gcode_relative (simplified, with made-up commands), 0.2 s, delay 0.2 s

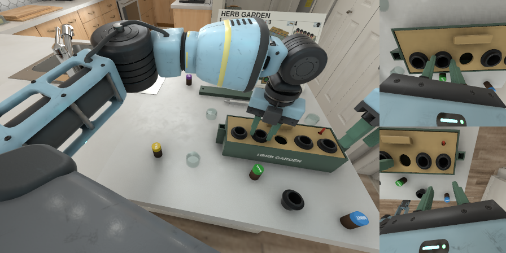R 522 -199 1068, 1 2 -100, 49 -87 -1, 46. L 524 -17 1000, 1 -1 -100, -1 -100 1, 34. Base. Head 26 47. Camera 171 35 1342, 61 30 -73, 43 -90 0

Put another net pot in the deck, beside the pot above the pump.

T1 G91 G1 X-1.8 Y1.2 Z-1.1 A0.0 B0.0 C0.0 S62.2
T2 G91 G1 X-0.3 Y-0.1 Z1.9 A0.0 B0.0 C0.0 S45.8
